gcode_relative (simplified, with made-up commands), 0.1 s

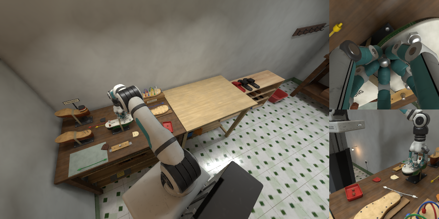R 749 -55 130, 0 -1 -100, -93 38 0, 19, tips 0 -17 147, 16 -6 147, 10 14 147, -10 14 147, -14 -4 147. Base. Camera 2 133 978, 49 -45 -75, -68 -74 0

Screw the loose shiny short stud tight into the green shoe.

G91 G1 X0.4 Y0.4 Z0.0 A0.2 B-0.1 C-11.0 S17.0
M100 (thumb) 0.0 1.7 0.3
M100 (little) -1.9 -0.2 0.3
